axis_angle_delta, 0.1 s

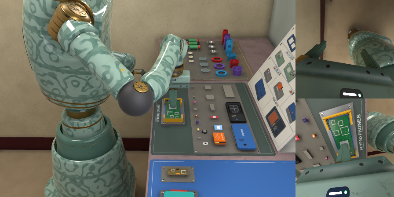R 388 -172 830, 0 -1 -100, -100 2 0, 0. L 168 309 570, -1 -1 -100, 1 -100 1, 110. Base. Camera 366 -1147 1433, -6 86 -51, 100 5 -4

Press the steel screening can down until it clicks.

right position: 0.0 -0.1 -0.5; rotation: -0.38 0.92 -0.02 0.5
left position: 0.1 0.0 0.0; rotation: 0.37 0.93 0.00 0.1
base: 0.0 0.0 0.0
